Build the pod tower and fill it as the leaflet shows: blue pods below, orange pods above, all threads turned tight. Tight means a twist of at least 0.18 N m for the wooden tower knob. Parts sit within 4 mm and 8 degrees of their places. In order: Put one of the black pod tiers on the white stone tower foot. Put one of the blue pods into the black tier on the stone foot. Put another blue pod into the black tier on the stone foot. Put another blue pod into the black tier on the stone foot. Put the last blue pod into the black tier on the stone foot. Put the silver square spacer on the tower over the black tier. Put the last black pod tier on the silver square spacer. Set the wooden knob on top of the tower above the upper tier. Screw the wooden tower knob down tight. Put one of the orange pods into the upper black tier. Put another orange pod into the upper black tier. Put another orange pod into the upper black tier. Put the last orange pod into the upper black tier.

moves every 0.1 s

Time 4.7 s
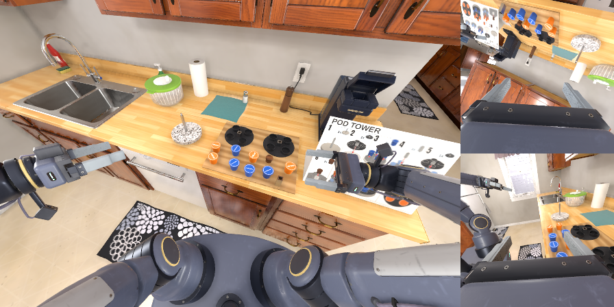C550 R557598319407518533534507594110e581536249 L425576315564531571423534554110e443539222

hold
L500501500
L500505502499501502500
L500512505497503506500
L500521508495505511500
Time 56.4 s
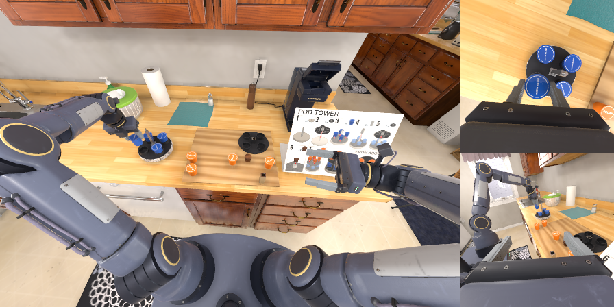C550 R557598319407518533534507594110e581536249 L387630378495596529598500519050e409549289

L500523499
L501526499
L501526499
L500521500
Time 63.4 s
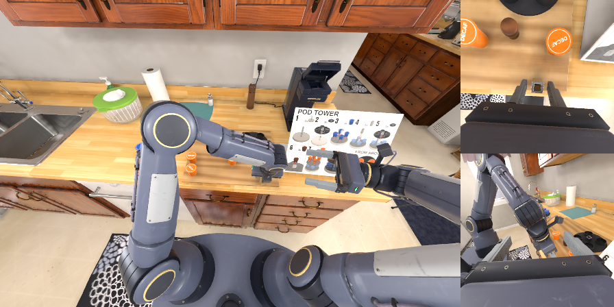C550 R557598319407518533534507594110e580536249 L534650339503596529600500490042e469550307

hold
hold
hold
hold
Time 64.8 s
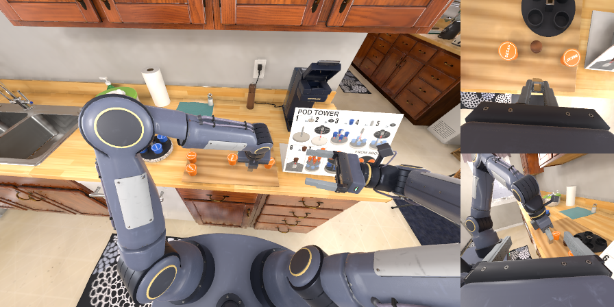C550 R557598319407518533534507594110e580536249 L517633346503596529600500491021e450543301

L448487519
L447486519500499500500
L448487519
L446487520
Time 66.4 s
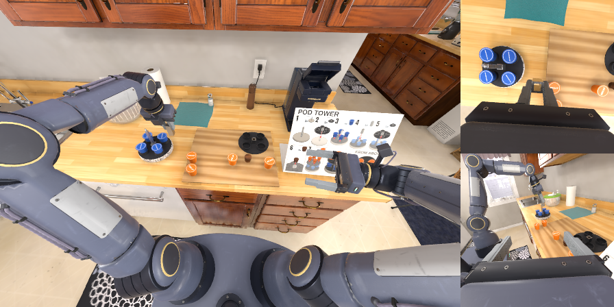C550 R557598319407518533534507594110e581536249 L430612378502596529600500494021e418542285

L449487519
L454488517
L461489514
L474493509
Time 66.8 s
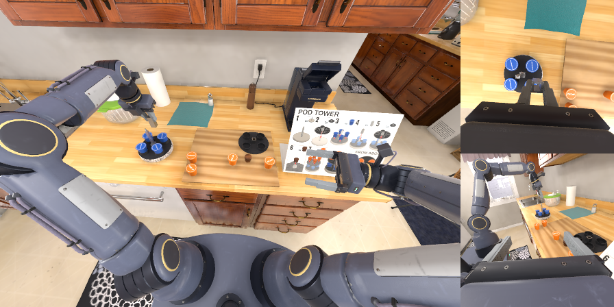C551 R557598319407518533534507594110e581536249 L412608385502596529600500495021e414547290

L488497503
hold
hold
hold
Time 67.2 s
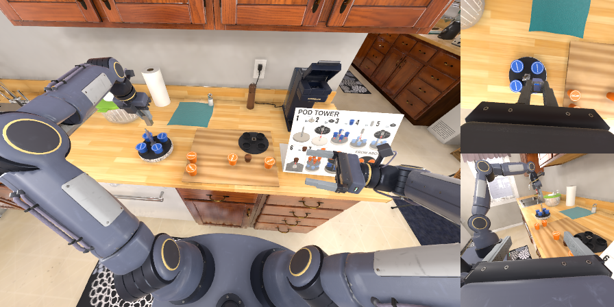C551 R557598319407518533534507594110e581536249 L407607387502596529600500495021e413548291

hold
L501499499
L502499499
hold
L501499499
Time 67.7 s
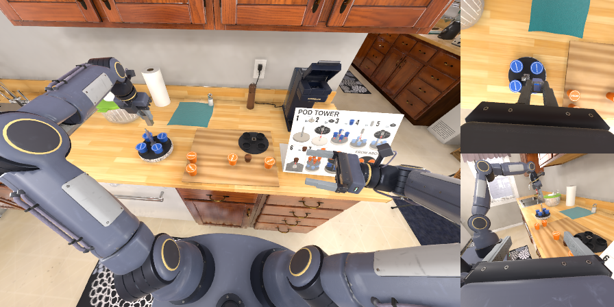C551 R557598319407518533534507594110e581536249 L408607387502596529600500495021e414548291

hold
hold
L488499499
L476500500501499500500
L474506500501499499500
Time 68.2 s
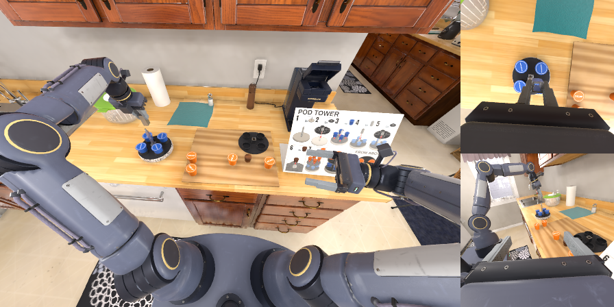C551 R557598319407518533534507594110e581536249 L402607387501595530600500495021e412548292

L480512500
L489514499
L497513499
L501511498
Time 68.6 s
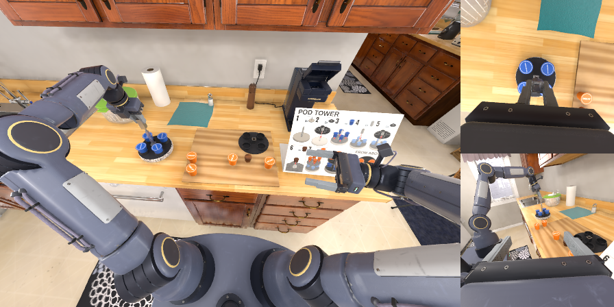C551 R557598319407518533534507594110e581536249 L398613387502595530600499496021e410550293

L501509499
L500507499
L500507499
L500506499
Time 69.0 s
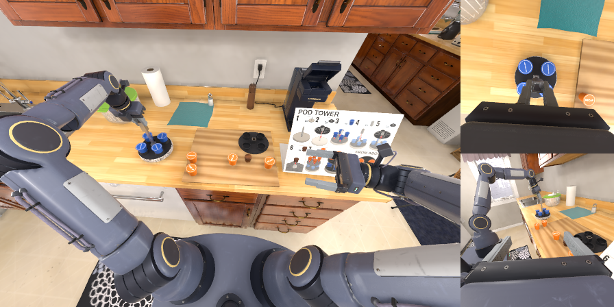C551 R557598319407518533534507594110e581536249 L398616387502595530600499496021e410550293

L500505499
L501505499
L501505499
hold
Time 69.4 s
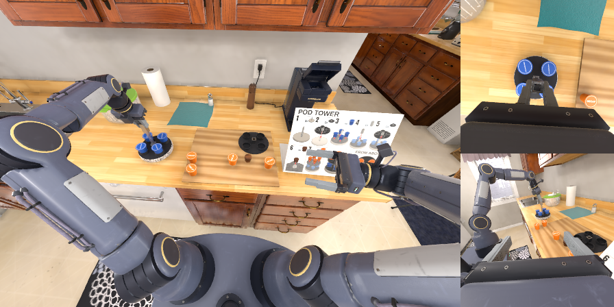C551 R557598319407518533534507594110e581536249 L398619387502595530600499496021e410551293

L500500499
hold
hold
L500504499
L500513499
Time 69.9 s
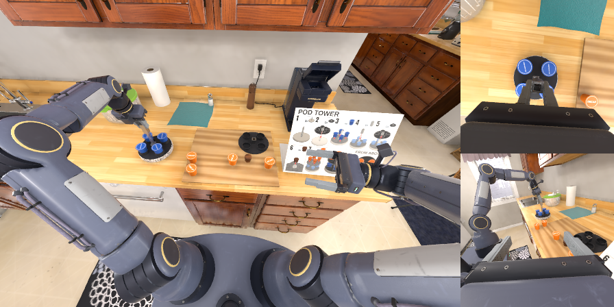C550 R557598319407518533534507594110e581536249 L398621387502595530600499496021e410551293

L500522499
L500528499
L500529498
L500527498
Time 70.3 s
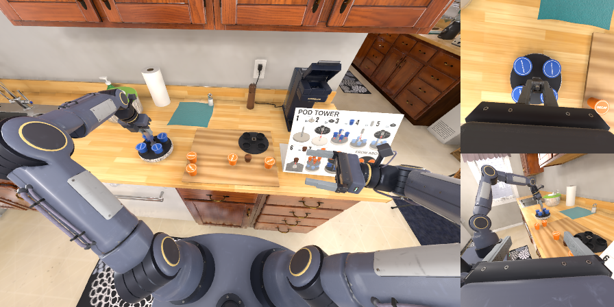C551 R557598319407518533534507594110e581536249 L398632387502595530600499496021e408553295

L500522499
L500517499
L501510499
hold
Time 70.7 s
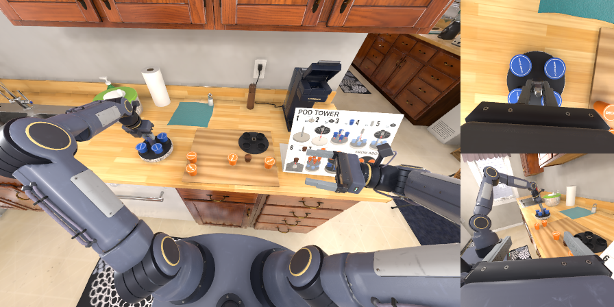C550 R557598319407518533534507594110e581536249 L398639387502595530600499496022e407555297

hold
L500500499500500500524
hold
hold
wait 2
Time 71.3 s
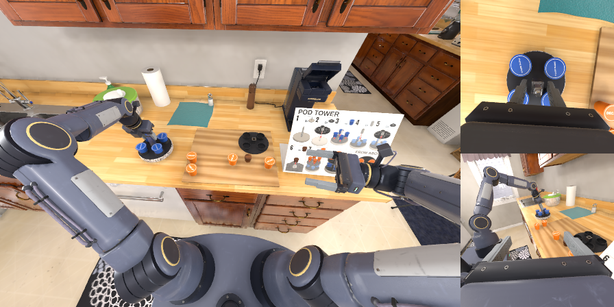C551 R557598319407518533534507594110e581536249 L398639387502595530600499496046e407555297

hold
L501496499
L501482499
L501465499
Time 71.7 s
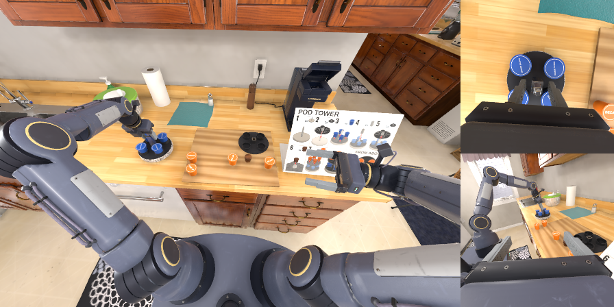C551 R557598319407518533534507594110e581536249 L398637387502595530600499496046e408554296

L504452499
L510450499
L525456501501500500500
L539468502
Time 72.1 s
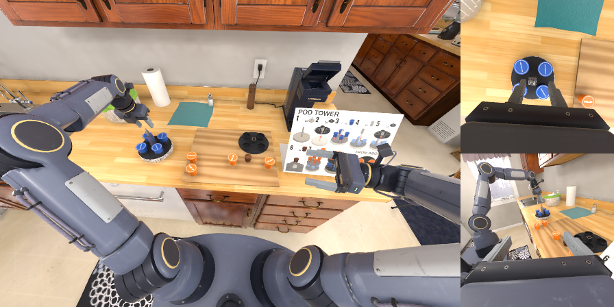C550 R557598319407518533534507594110e581536249 L403617388502595531600499496046e412549293

L549488502501501500500
L553503503
L555512503501500500500
L556514503
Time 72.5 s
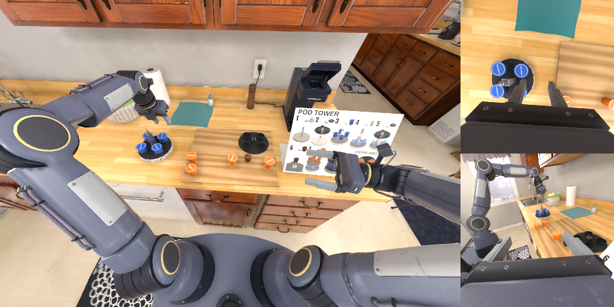C551 R557598319407518533534507594110e581536249 L424616389502595532600500495046e418547294

L554514503502500500500
L554515503
L553515502501501499500
L555515502501501499500e516505517
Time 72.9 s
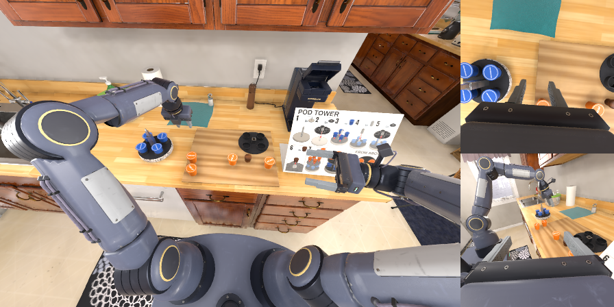C550 R557598319407518533534507594110e580536249 L444622391501594533600500495046e424547299

L554514503e518506518
L554514503502500500500e522506519
L555514503
L554515503
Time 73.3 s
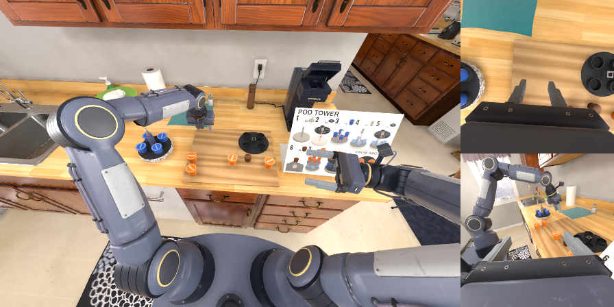C551 R557598319407518533534507594110e580536249 L470629393502594535600500495046e433549307

L554515503501500500500
L554514503502501499500
L553513503
L553514503
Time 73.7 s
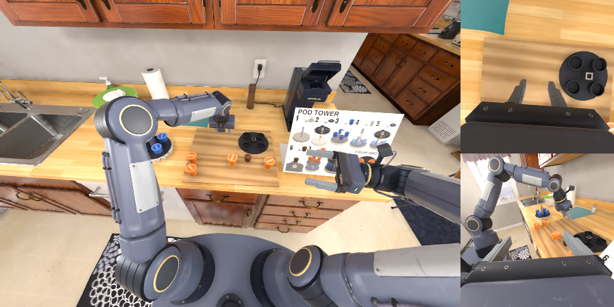C551 R557598319407518533534507594110e580536249 L492635395502593536600500494046e447553314

L554515503502500500500
L554515503
L553514502
L550513502501500500500
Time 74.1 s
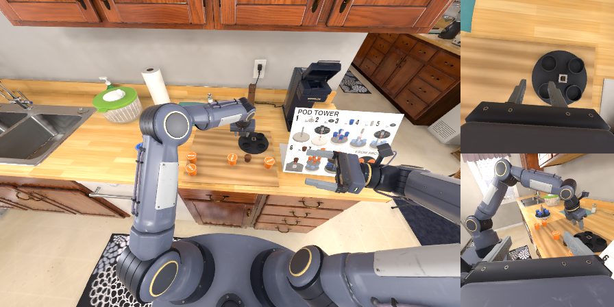C551 R557598319407518533534507594110e580536249 L515642397502593538600500494046e463561320

L544511502
L534509502e525520507
L517505501501501499500e511511505
L505501499e503504502
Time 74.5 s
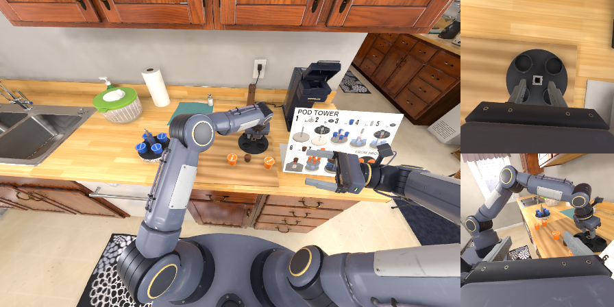C551 R557598319407518533534507594110e580536249 L530646398502592538600500494046e474568323

L499498499501500500500
hold
hold
hold
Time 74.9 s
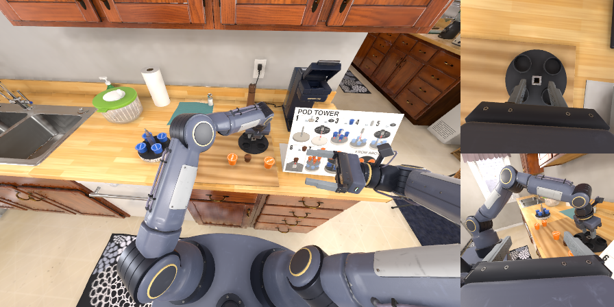C551 R557598319407518533534507594110e580536249 L530646398502592539600501494046e475568323

hold
L498499499
L497499499
hold
hold
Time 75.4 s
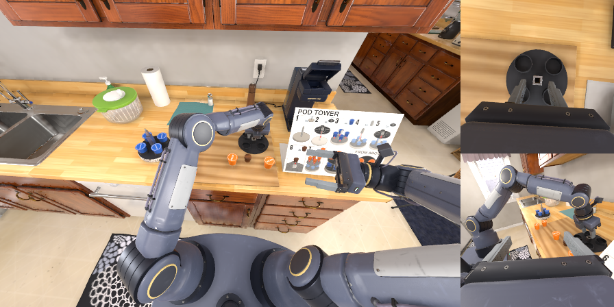C551 R557598319407518533534507594110e580536249 L529646398502592539600500494046e474568323

hold
L499510503
L499521506
L499524506
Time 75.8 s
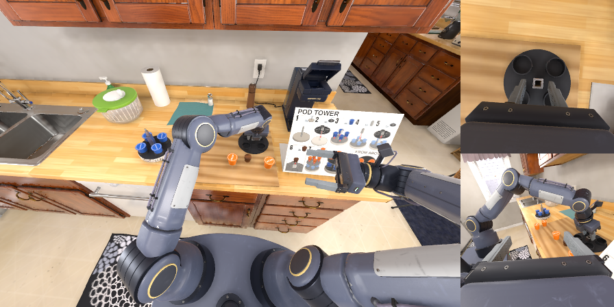C551 R557598319407518533534507594110e580536249 L529652400502592539600501494046e475570324

L500519504500500499500
L500511501
hold
hold
hold
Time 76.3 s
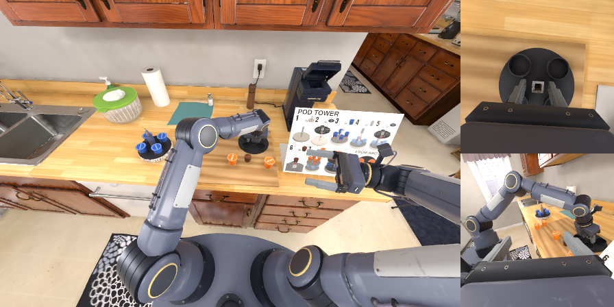C551 R557598319407518533534507594110e580536249 L530656400503592539600500494046e476573326

hold
hold
L499499499500500500471
hold
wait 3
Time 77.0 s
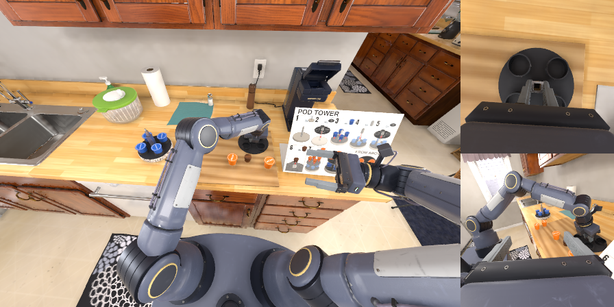C551 R557598319407518533534507594110e580536249 L530656400503592539600500494022e476573326

hold
hold
L499500499500500500494
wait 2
L497491499
L494476499
L486463497
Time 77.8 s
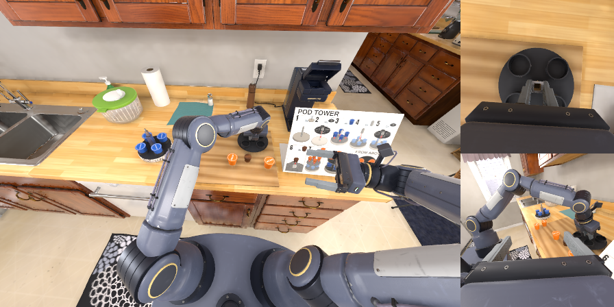C551 R557598319407518533534507594110e580536248 L528650400502592539600500494021e475571325

L473459494
L460463493
L451471493
L449479491e460477487
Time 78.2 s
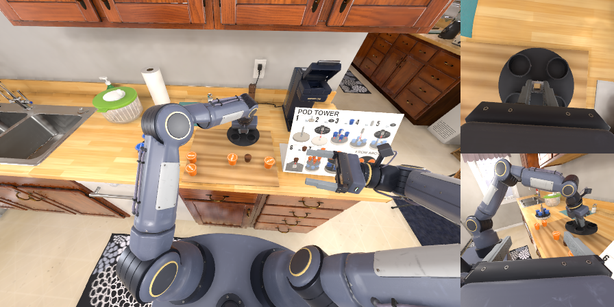C551 R557598319407518533534507594110e580536249 L512636398503592539600500494021e462560319

L448480491e459479486
L448480491
L448480491500499500500
L448481491
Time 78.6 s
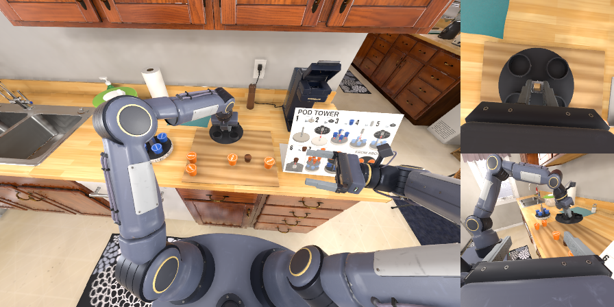C551 R557598319407518533534507594110e580536249 L490629394503592539600499494021e446551312

L448480492
L447480492
L448480491
L449480491
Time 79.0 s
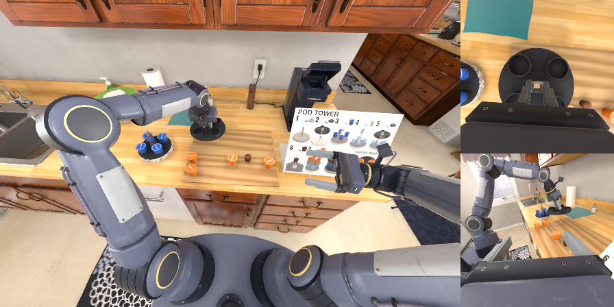C551 R557598319407518533534507594110e580536249 L469621390503592539600499494021e433546302

L449480491
L448480491
L449480491
L454482492
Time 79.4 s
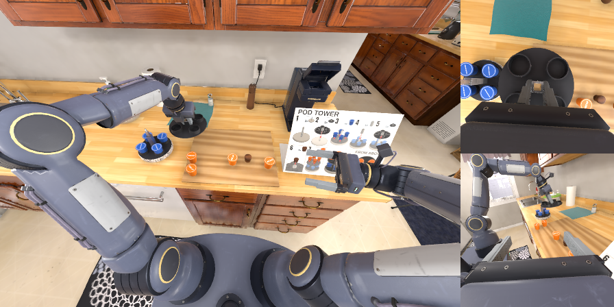C551 R557598319407518533534507594110e581536249 L447613387503592539600499494021e424543292

L462485494500499501500
L474490496
L487495497
L498498498
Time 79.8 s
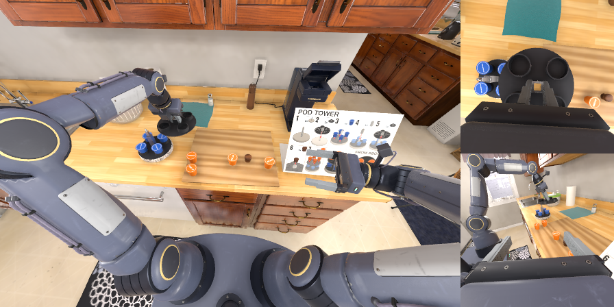C550 R557598319407518533534507594110e581536249 L439610386502592539600500495021e422542287

hold
hold
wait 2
L501499499
hold
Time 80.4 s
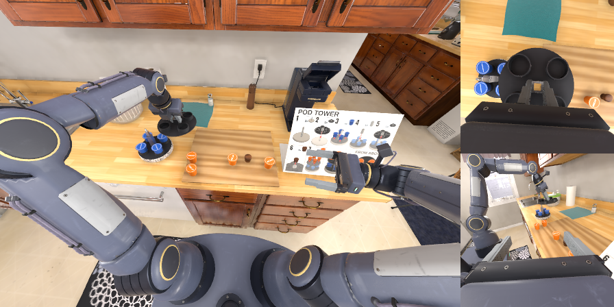C551 R557598319407518533534507594110e581536249 L439610386502592539600500495021e422542287

hold
hold
L486499499
L471499500
L458499501
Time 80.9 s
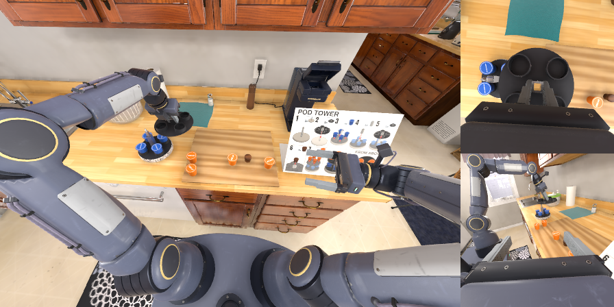C551 R557598319407518533534507594110e580536249 L434610386502592539600500495021e420542287

L453499501
L451500501
L450500502
L451501502
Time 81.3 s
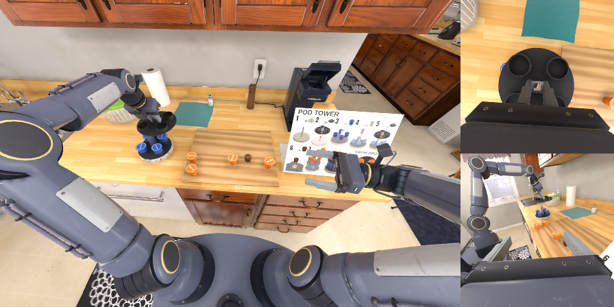C550 R557598319407518533534507594110e581536249 L413610387502592539600500495021e416544287

L455503501501500500500
L465510500e487510504
L478518500e489509505
L490519500
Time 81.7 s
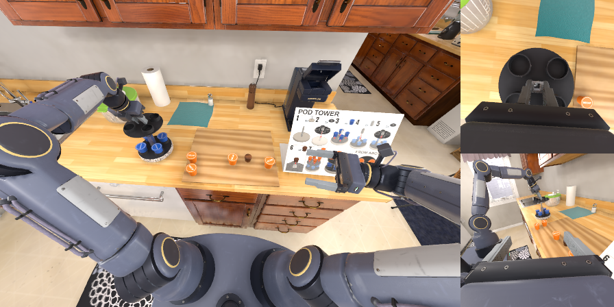C550 R557598319407518533534507594110e581536249 L399613387502592539600500495021e411547288

L497516499
L501513499
L501509499
L500506499
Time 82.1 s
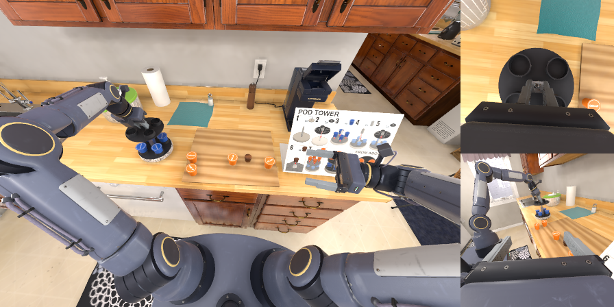C551 R557598319407518533534507594110e581536249 L398621388502592539600500495021e410548289

L500506498
L500505498
L500505499
L500505499
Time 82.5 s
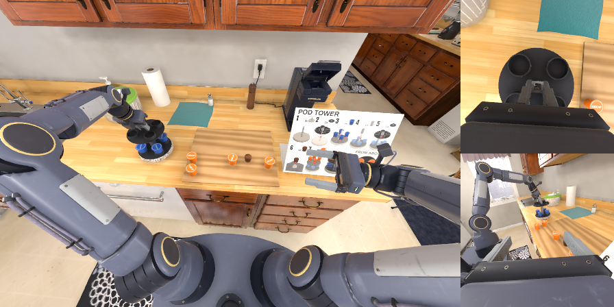C551 R557598319407518533534507594110e581536249 L398623387502592539600500495021e410549290

L500505499
L500503498
hold
hold
L500500499
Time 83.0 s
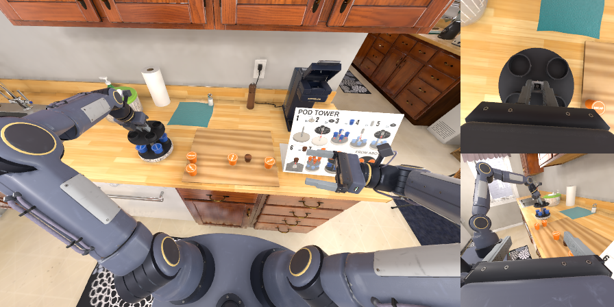C551 R557598319407518533534507594110e581536249 L398625387502592540600500495021e410549290

L500506499
L500512498
L500513498
L500510498
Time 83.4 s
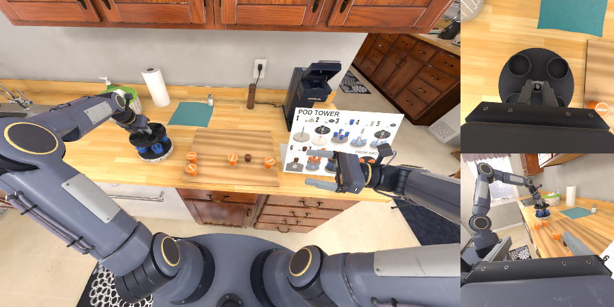C551 R557598319407518533534507594110e581536249 L398629387502592540600500495021e409550291

L500505498
hold
hold
L500499499500500500500
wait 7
L500499499500500500529
hold
hold
hold
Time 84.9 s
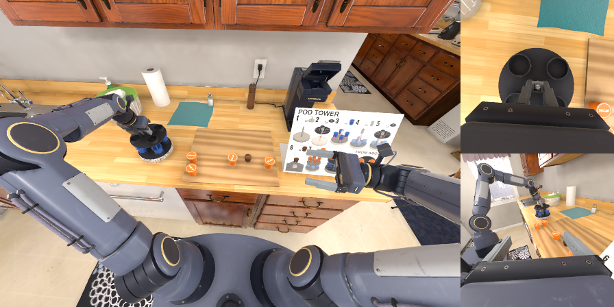C551 R557598319407518533534507594110e581536249 L398630388502592539600500495021e409550291

hold
hold
hold
hold
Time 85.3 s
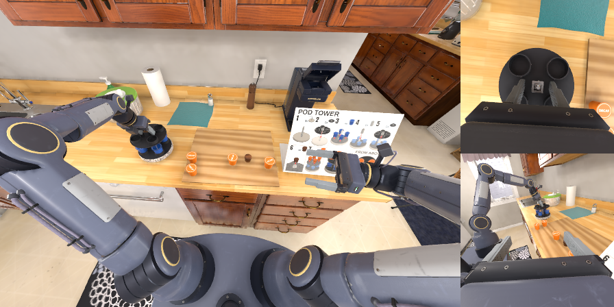C550 R557598319407518533534507594110e581536249 L398630388502592539600500495050e409550291

L501496499
L502482498
L505467497499501500500
L516459496498502500500
